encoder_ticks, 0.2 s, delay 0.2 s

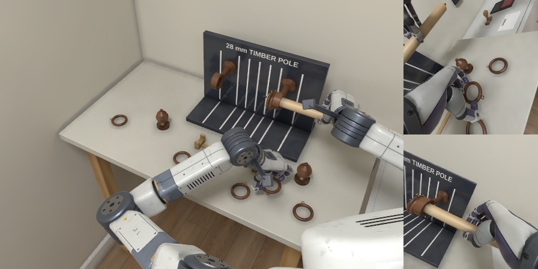R joints 88 8 -82 85 31 -73 90, 674 109 186, 38 28 -88, 92 -9 37, 22, tips 15 28 124, 21 65 125, 4 64 124, -13 63 121, -27 63 109. L joints 39 53 -35 119 66 -75 5, 500 196 39, 0 -1 -100, -73 68 -1, 31, tips 16 -15 109, 16 -78 108, 6 -44 64, -10 -41 58, -22 -41 53. Torso joints 637. Base. Camera -138 130 866, 65 28 -71, 38 -93 -2
3052,2142,1121,3014,2401,1223,3070,22,15,28,124,21,65,125,4,64,124,-13,63,121,-27,63,109,2492,2649,1651,3403,2798,1200,2105,31,16,-15,109,16,-78,108,6,-44,64,-10,-41,58,-22,-41,53,637,0,0,2048

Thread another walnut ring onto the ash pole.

3053,2142,1121,3014,2400,1221,3071,7,16,58,112,20,51,120,4,56,121,-12,59,120,-26,62,109,2499,2648,1664,3393,2828,1188,2129,16,15,-21,108,17,-72,106,6,-45,63,-11,-43,56,-21,-41,52,637,0,0,2048
